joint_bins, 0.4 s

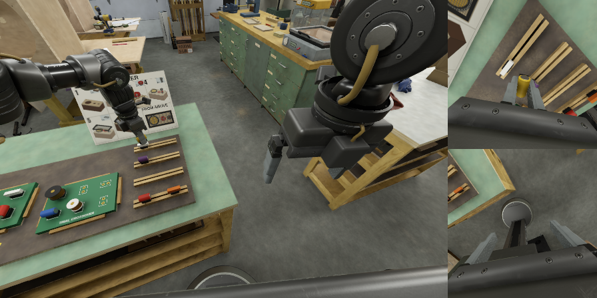R joints 139 29 -82 143 -66 49 -141, 277 -154 344, 0 0 -100, 0 -100 0, 110. L joints 104 25 -118 71 -73 19 -93, 628 289 110, 0 0 -100, -75 -66 0, 20. Torso joints 811. Base. Camera 128 -6 585, 66 -5 -75, -8 -100 0

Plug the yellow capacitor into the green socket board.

128 128 128 128 128 129 128 255 139 169 124 178 131 115 194 0 127 128 128 128
